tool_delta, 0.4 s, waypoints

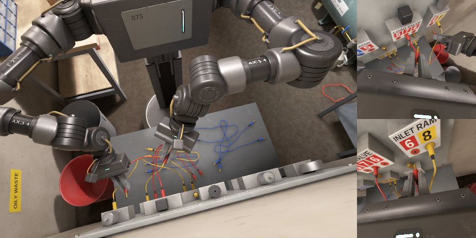R -218 745 18, 31 70 -64, -95 21 -23, 10. L -62 627 98, -36 76 -54, -89 -9 45, 10. Base. Camera 1078, -4 94 33, 100 4 0

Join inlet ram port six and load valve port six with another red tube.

R522507515500502500490 L500500500500500500490 B500500500
